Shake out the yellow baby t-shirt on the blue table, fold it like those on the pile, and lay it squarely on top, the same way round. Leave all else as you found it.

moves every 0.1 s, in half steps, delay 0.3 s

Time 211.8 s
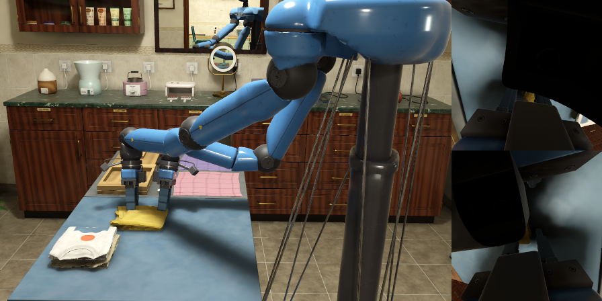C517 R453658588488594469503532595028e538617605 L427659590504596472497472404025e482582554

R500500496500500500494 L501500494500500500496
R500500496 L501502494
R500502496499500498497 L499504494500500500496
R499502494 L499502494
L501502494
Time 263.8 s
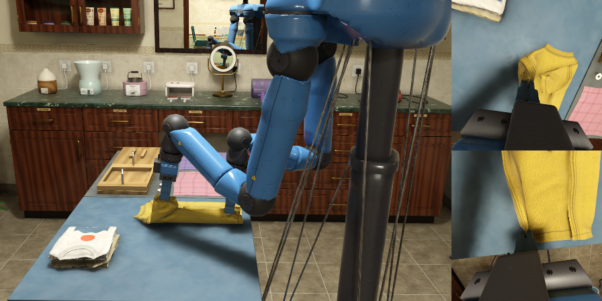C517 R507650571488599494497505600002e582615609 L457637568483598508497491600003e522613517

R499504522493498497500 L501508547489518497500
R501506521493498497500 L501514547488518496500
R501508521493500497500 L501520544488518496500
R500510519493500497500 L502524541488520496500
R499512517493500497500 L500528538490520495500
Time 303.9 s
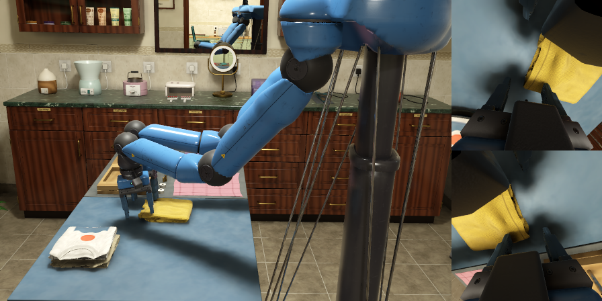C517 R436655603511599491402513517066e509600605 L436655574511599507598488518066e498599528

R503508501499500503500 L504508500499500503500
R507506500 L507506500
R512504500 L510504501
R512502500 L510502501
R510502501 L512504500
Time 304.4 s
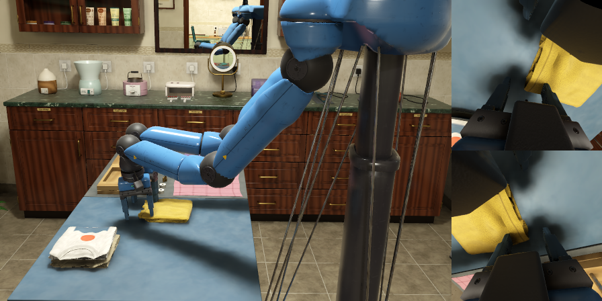C517 R436657602509599491402510517066e511602606 L437657574509599506598490518066e500600527

R509504499 L510504501
R507506500 L507506500
R503506501 L504506500
R500504500 L503506501
R500502500
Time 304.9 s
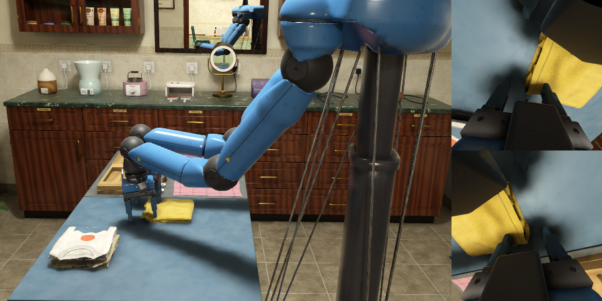C517 R439658602509599491402510517066e513603605 L439658574508599506598491518066e501601527

hold
hold
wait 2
R502502499503496501496 L500502500499504503496
R501502497504494502492 L501502502499508503492
R502500496502492503500 L501502502498508504500
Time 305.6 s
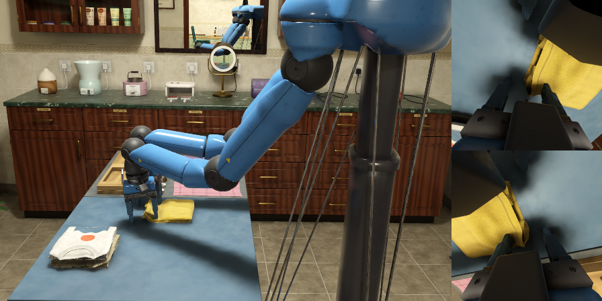C517 R439659603509599491402511517066e513603606 L440659574509599506598490518066e502602527

R503500498502492503500 L501502502498508504500
R503502498502492503500 L501504502498508504500
R503504498502492503500 L503504501497508502500
L503504501
hold
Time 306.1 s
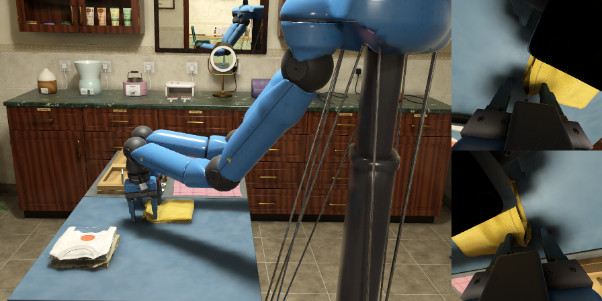C517 R440659602507600494401508511058e515604605 L440659575507600505599493511058e502602527

hold
R500502500
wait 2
R502504499501500497496 L502506499499500498496
R503506501500500493492 L502508499500500493492
R503506501 L503506501
R503504501501500497488 L504506500499500498488
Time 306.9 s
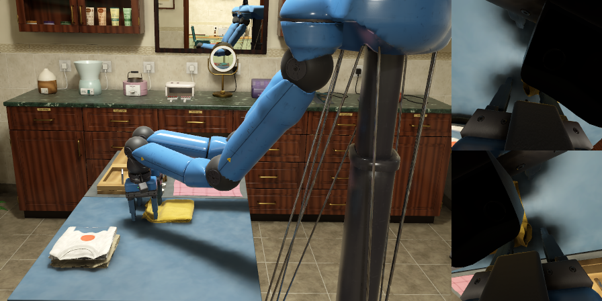C517 R440659602507600494401508509058e515605604 L440659575507600503599492509058e502601528

R504504500 L504506500499500498500
R503504501499500498496 L503506498499500498496
R503504501 L503506498
R503504501501500497495 L503506501499500498494
R504504500 L504506500
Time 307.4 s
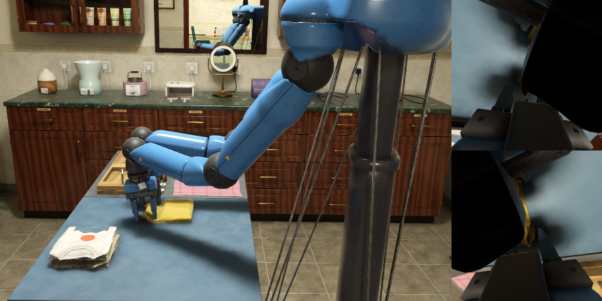C517 R441659602511599494401511508042e514604604 L442659575511599504599488509043e501600528

R504504500500500500496 L504506500499502498496
R504504500499500498500 L504506500
R504504500501500497496 L504506500501500497496
R504504500501500497500 L504506500
R504504500500500496496 L503506498499500498496
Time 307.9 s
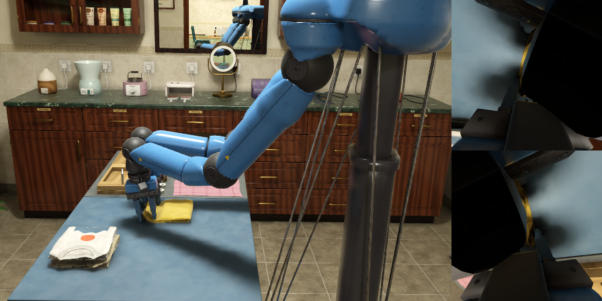C517 R442659601513599494401513508033e514604604 L443659575513599503599486509033e501600529

R506504501 L506506499498500497500
R504504502501500497497 L504506500500500496497
R504504500500500496500 L504506500500500496500
R504504500500500496500 L504506500500500496500
R506504501500500493500 L506506499499500494500
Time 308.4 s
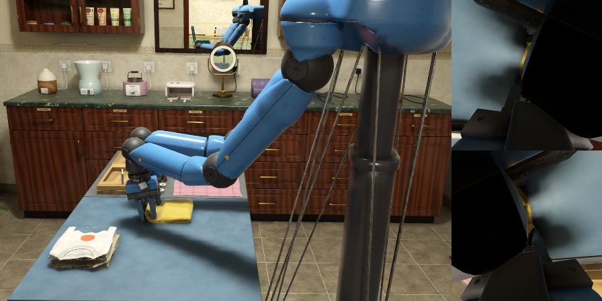C517 R443659601516599495402516508023e514604604 L444659575517599504598483509023e500600529

R506504501500500493500 L506506499499500494500
L504504500
hold
hold
hold
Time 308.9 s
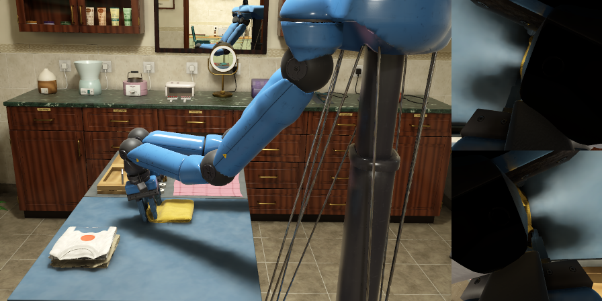C517 R444659601520598495403521508023e512602604 L445659575521598503597479509023e499599529

hold
R503504501500500500495 L502504499500500500495
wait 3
L499506498
hold
R500504500501502497497 L499506498499500498497
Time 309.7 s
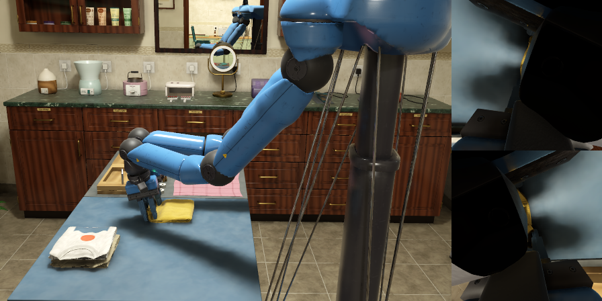C517 R444659601520598495402521508018e512603604 L445659575521598503597478509018e499599529

R503504501500502496500 L502504499500500496500
R503504501500500496496 L502506499500500493496
R503504501500500493500 L502506499500500493500
R503504501500500493496 L503504498500500493495
R503504501499500491500 L503504498499500491500
